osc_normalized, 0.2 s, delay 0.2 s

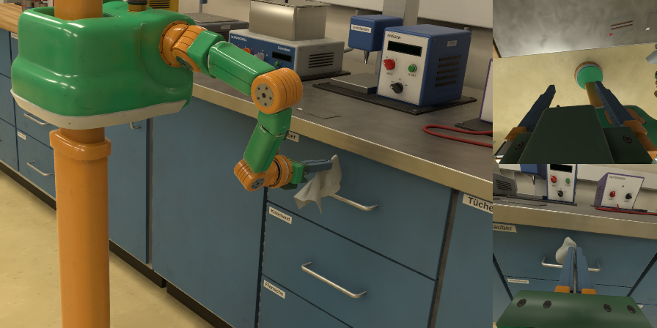R 336 -322 786, 99 1 -11, 1 -100 2, 3. L 335 178 1099, 0 0 -100, 0 -100 0, 80. Camera -719 -1207 1265, 64 69 -34, 75 -66 6

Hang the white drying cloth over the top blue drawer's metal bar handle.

[0.144, 0.002, -0.008, 0.001, 0.000, -0.013, 0.87, 0.000, 0.000, 0.000, 0.000, 0.000, 0.000, -1.00]
